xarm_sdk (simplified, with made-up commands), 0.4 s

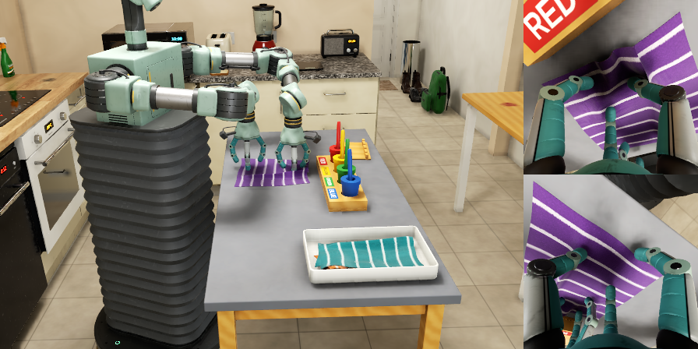R 326 145 37, 0 0 -100, -38 92 0, 78, tips 0 -47 147, 41 23 147, -41 23 147. L 475 196 16, 0 0 -100, 38 -93 0, 57, tips 0 36 146, 32 -19 147, -32 -19 147. Base. Camera 1014 -1404 739, -35 84 -41, 93 37 -3
right.set_servo_cartesian([325.9, 144.9, 36.8, -180.0, 0.1, -157.6])
right.set_gripper_position(465)
right.move_thumb(0.0, -46.8, 146.8)
right.move_index(40.6, 23.3, 146.6)
right.move_middle(-40.6, 23.3, 146.5)
left.set_servo_cartesian([474.8, 195.5, 15.6, 179.9, -0.1, 22.2])
left.set_gripper_position(341)
left.move_thumb(0.0, 36.1, 146.4)
left.move_index(31.6, -18.5, 146.6)
left.move_middle(-31.8, -18.5, 146.7)
base.move(0.0, 0.0, 0.0)

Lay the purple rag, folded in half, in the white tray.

right.set_servo_cartesian([326.0, 144.9, 36.8, -180.0, 0.1, -157.6])
right.set_gripper_position(469)
right.move_thumb(0.0, -47.0, 146.8)
right.move_index(40.9, 23.9, 146.7)
right.move_middle(-41.2, 23.5, 146.6)
left.set_servo_cartesian([483.5, 203.3, 18.2, 179.9, -0.1, 22.2])
left.set_gripper_position(364)
left.move_thumb(0.0, 36.7, 146.9)
left.move_index(33.8, -19.4, 146.6)
left.move_middle(-33.2, -19.0, 146.7)
